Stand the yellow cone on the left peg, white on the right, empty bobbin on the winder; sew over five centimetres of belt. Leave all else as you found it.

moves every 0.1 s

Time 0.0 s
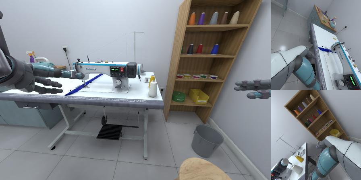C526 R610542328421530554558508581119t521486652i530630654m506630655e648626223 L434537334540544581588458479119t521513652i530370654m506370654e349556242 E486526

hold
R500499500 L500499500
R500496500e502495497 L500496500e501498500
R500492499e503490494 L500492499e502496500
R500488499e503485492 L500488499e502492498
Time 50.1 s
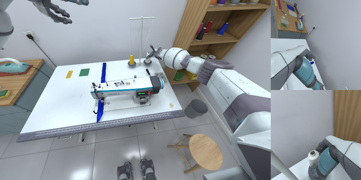C554 R540653474446574540559500581046t523524653i530590654m506591654e600582330 L437532374546543578586458472119t521514652i530370654m506370654e354556275 E490554

R501498499t499493500i500507500m500507500
R502495498t499489500i500510500m500509500
R505490497t499489500i500511500m500511500
R509483493t499489500i500511500m500511500e518488496
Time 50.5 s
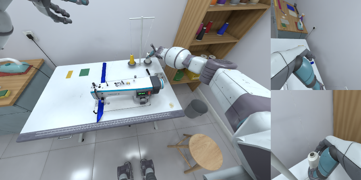C554 R542650473446574540559500580068t521513653i530602655m506602654e603581330 L437532374546543578586458472119t521514652i530370654m506370654e354556274 E490554

R513475490t500490500i500511500m500511500
R518466487t500489500i500511500m500511500
R520463485t500489500i500511500m500511500
R519465486t500489500i500511500m500511500e531480489
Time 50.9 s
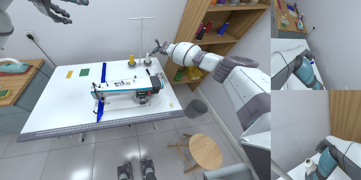C554 R549636468447574540560499580096t521500653i530616655m506616654e615575326 L437532374546543578586458472119t521514652i530370654m506370654e354556275 E490554

R516471488t500489500i500511500m500511500e525481491
R511479492t500489499m500511500
R506488495t500492498i500506499m500509500
R502494498t500496499i500505499m500505500
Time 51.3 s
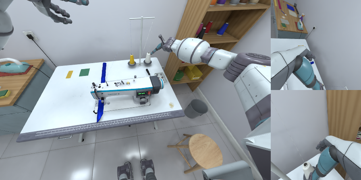C554 R553629465446574540559500580119t521487652i530627654m506629654e623569323 L437532374546543578586458472119t521514652i530370654m506370654e354556275 E490554

hold
hold
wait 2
Ri498500500m500492500
Ri496500500m500461493
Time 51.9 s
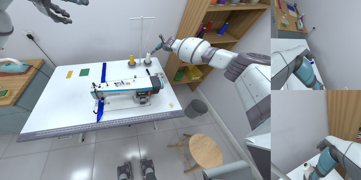C554 R554628465446574540559500580119t521486652i530630653m506628654e623569322 L437532374546543578586458472119t521514652i530370654m506370654e354556275 E490554

Ri493499500m501433467
Ri493499500m503439446
Ri497500500m498466453
Ri495506498m499487474
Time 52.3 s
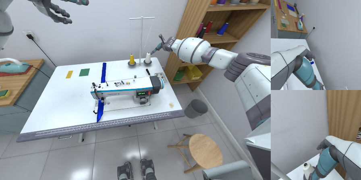C554 R554628465446574540559500580086t521486652i524628654m507557605e623569322 L437532374546543578586458472119t521514652i530370654m506370654e354556275 E490554

Ri498502499m501497491
Rm501499493
Rt501501500i499499500
R501501498500498499500t500505501i499495501
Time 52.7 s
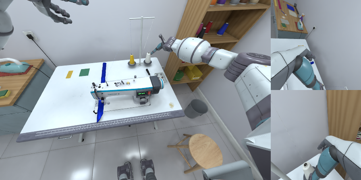C554 R554628465446574540559500580085t521487652i522629653m508554594e623569322 L437532374546543578586458472119t521514652i530370654m506370654e354556275 E490554

R502502496500496498500t500508501i499492502
R505503492501492497500t500510501i500491501
R507504488501489495500t500510501i500490501
R509505485501487493500t500510500i500490500
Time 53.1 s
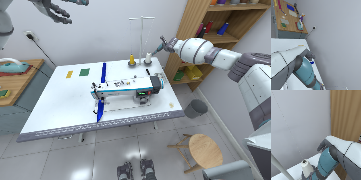C554 R555629462446576536553497585070t522496653i521619655m508554593e627568320 L437532374546543578586458472119t521514652i530370654m506370654e354556274 E490554

R508505484502485493500t500511500i500490500
R509506483502483493500t500511500i500489500
R508506483501483492500t500509498i500489494e512483494
R508505484501484492500t500510491i501489488e510481496
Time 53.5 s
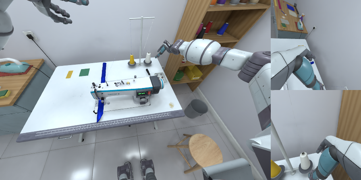C554 R559633454449582525529489595047t522511653i521603654m508554593e632563317 L437532374546543578586458472119t521514652i530370654m506370654e354556274 E490554

R508505484501484493500t502510485i503491484
R508507484501483493500t502509482i503492486
R507504485501483492500t502507488i502491492
R508504485501484492500t500508494i501490497
